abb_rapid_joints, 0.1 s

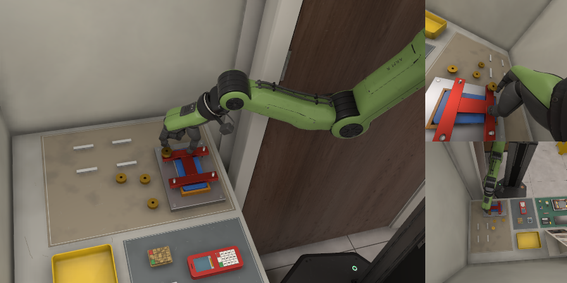R joints 19 8 91 -74 12, 590 -226 881, 0 0 -100, 98 -21 0, 23, tips 15 21 125, 14 75 126, 6 43 74, -10 40 66. Torso joints 773. Base. Camera 670 477 1706, -15 -65 -74, -99 10 11
MoveAbsJ [19.0,7.7,90.7,-73.5,12.1], vmax, fine, tool0;
g_MoveTo 23.2;
Set_thumb [14.9,20.9,124.8];
Set_index [13.7,75.0,125.5];
Set_middle [6.3,43.3,74.0];
Set_ring [-10.0,40.0,65.6];
Set_torso [772.9];
Set_base [0.0,0.0,0.0];

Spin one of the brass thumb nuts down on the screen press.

MoveAbsJ [17.6,7.1,93.0,-74.2,11.3], vmax, fine, tool0;
g_MoveTo 19.9;
Set_thumb [15.0,21.0,124.8];
Set_index [14.7,68.0,124.5];
Set_middle [6.3,43.4,74.3];
Set_ring [-10.0,40.3,65.0];
